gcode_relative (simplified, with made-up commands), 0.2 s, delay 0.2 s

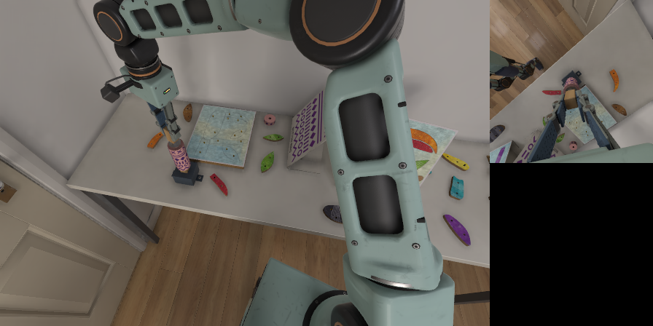R 275 519 241, 0 0 -100, 18 98 0, 23. Base. Camera -17 165 721, 49 23 -84, 43 -90 0

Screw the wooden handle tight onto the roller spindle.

G91 G1 X0.0 Y0.0 Z0.0 A0.0 B0.1 C-22.5 S16.2
